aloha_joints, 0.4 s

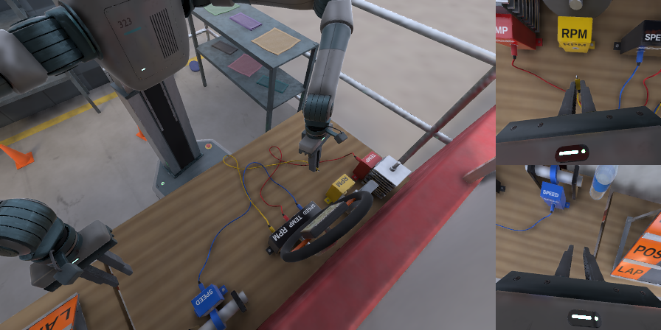R joints 113 78 -123 120 -101 70 -132, 518 -471 181, 23 -2 -97, -9 -100 0, 25. L joints 93 30 -119 95 -103 57 -107, 673 171 65, 21 0 -98, 3 -100 0, 11. Torso joints 728. Base. Camera 792 -298 763, -37 38 -85, 74 67 -2
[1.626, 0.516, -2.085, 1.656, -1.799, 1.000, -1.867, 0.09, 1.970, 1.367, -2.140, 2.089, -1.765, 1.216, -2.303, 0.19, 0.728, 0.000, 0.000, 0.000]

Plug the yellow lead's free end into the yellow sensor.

[1.582, 0.479, -2.058, 1.445, -1.689, 0.937, -2.264, 0.00, 1.972, 1.367, -2.142, 2.090, -1.765, 1.216, -2.303, 0.19, 0.728, 0.000, 0.000, 0.000]
